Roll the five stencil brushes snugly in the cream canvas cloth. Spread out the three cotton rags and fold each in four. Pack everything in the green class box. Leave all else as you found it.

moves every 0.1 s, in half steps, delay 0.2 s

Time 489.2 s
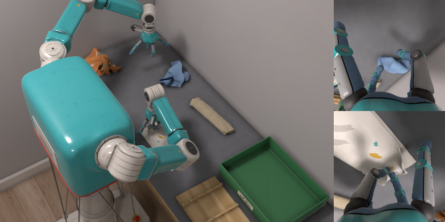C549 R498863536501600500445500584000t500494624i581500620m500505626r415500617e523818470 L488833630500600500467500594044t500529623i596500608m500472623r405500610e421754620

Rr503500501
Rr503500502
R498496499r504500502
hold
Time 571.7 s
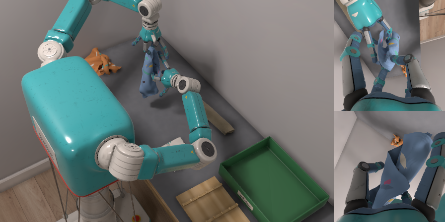C549 R502817572446541574416477451034t500476623i596500608m500524623r408500612e537807463 L491784573500600500451500413000t500511621i575500621m500501623r417500619e430738612

hold
hold
hold
hold
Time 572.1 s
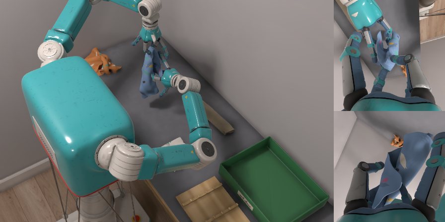C549 R502817572446541574416477451034t500476623i596500608m500524623r408500612e537807463 L491784573500600500451500413000t500511621i575500621m500501623r417500619e430738612

hold
hold
hold
R499496491
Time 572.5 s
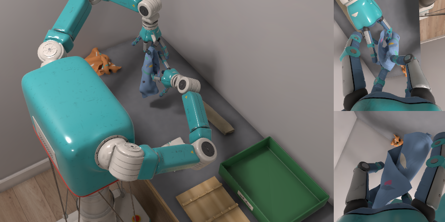C549 R502817572446541574416477451034t500476623i596500608m500524623r408500612e537807463 L491784573500600500451500413000t500511621i575500621m500501623r417500619e430738612

R501496485
R503498480
R501498479
R500498481
